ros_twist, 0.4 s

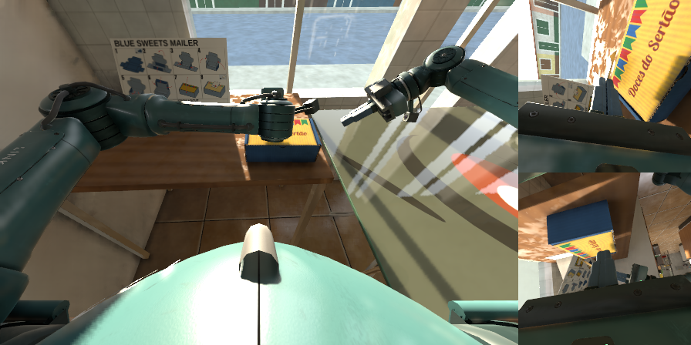R 536 -245 145, 1 76 -65, -100 1 -1, 0. L 558 -29 160, 90 0 -44, -44 0 -90, 0. Base. Head 0 49. Camera 107 0 414, 66 0 -75, 0 -100 0

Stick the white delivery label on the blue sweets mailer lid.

right_twist: {linear: {x: 0.000, y: 0.000, z: 0.000}, angular: {x: 0.00, y: 0.00, z: 0.00}}
right_gripper: {position: 0.000}
left_twist: {linear: {x: -0.011, y: -0.143, z: 0.003}, angular: {x: 0.00, y: -0.02, z: -0.01}}
left_gripper: {position: 0.000}
cmd_vel: {linear: {x: 0.000, y: 0.000}, angular: {z: 0.000}}
head: {pan: 0.00, tilt: 0.00}
